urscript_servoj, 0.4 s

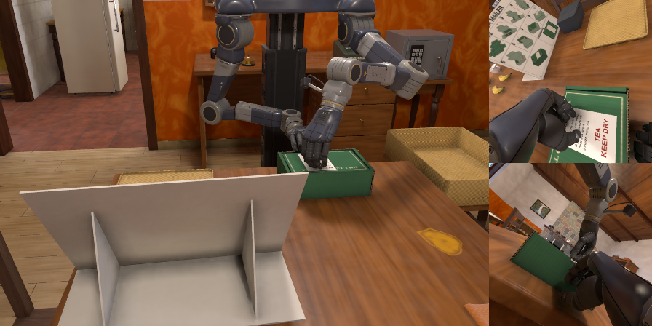R joints -52 -14 -6 100 -90 -58 92, 418 -17 790, 77 -1 -64, 64 -1 77, 14, tips 15 32 125, 21 61 126, 4 62 125, -12 62 122, -27 64 109. L joints 11 70 -71 72 62 -74 7, 543 -37 854, -11 13 -99, -65 74 17, 23, tips 15 -27 124, 21 -64 125, 4 -66 125, -12 -67 122, -27 -69 109. Torso joints 500. Base. Camera 1495 -330 1304, -90 10 -43, 11 99 0
servoj([-0.9079, -0.2424, -0.1027, 1.7534, -1.5701, -1.0186, 1.6111]) # right
rq_move(217) # right
set_thumb([0.015, 0.032, 0.125]) # right
set_index([0.021, 0.061, 0.126]) # right
set_middle([0.004, 0.062, 0.125]) # right
set_ring([-0.012, 0.062, 0.122]) # right
set_little([-0.027, 0.064, 0.109]) # right
servoj([0.1930, 1.2258, -1.2411, 1.2627, 1.0761, -1.2851, 0.1211]) # left
rq_move(195) # left
set_thumb([0.015, -0.027, 0.124]) # left
set_index([0.021, -0.064, 0.125]) # left
set_middle([0.004, -0.066, 0.125]) # left
set_ring([-0.012, -0.067, 0.122]) # left
set_little([-0.027, -0.069, 0.109]) # left
set_torso([0.500])
set_base([0.000, 0.000, 0.0000])

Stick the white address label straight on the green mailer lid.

servoj([-0.9073, -0.2418, -0.1018, 1.7535, -1.5688, -1.0171, 1.6099]) # right
rq_move(218) # right
set_thumb([0.015, 0.033, 0.124]) # right
set_ring([-0.013, 0.063, 0.122]) # right
set_little([-0.027, 0.063, 0.109]) # right
servoj([0.2429, 1.1787, -1.2706, 1.4155, 1.0231, -1.3226, 0.2162]) # left
rq_move(189) # left
set_index([0.021, -0.067, 0.126]) # left
set_middle([0.005, -0.067, 0.126]) # left
set_base([0.000, 0.000, -0.0001])
